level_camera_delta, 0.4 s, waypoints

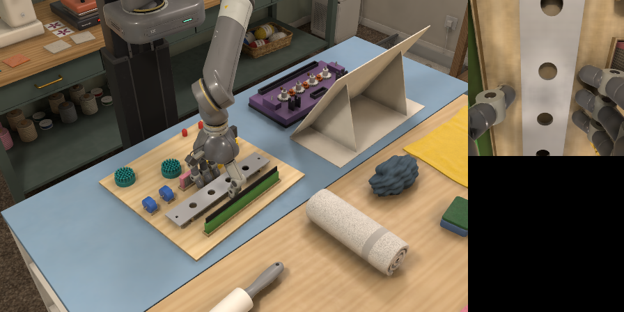R -74 914 992, 0 100 -1, -71 0 70, 70, tips 0 -48 176, 30 46 178, 0 45 178, -30 45 178. Base. Camera 1808, -3 64 77, 100 4 0

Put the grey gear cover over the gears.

R500500501501500500489t500505500i500495500m500495500r500495500 B501500500
